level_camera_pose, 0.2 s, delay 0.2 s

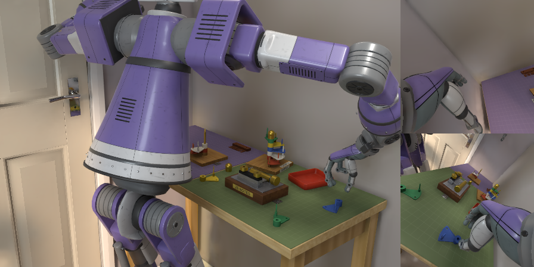R 411 553 1195, 0 100 0, -65 0 76, 36, tips 15 21 124, 24 72 125, 7 72 125, -10 40 66. L -205 242 1741, 0 100 0, -55 0 -83, 96, tips 15 12 123, 21 -106 124, 4 -106 125, -13 -107 122. Base. Camera 1420, 0 32 95, 100 -1 0
R603638549500600500435500576036t500500500i500500500m500500500r500500500 L449561685500600500445500417096t500500500i500500500m500500500r500500500 B500500500

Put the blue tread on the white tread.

R603640549500600500435500576035i500501500m500501500 L449560685
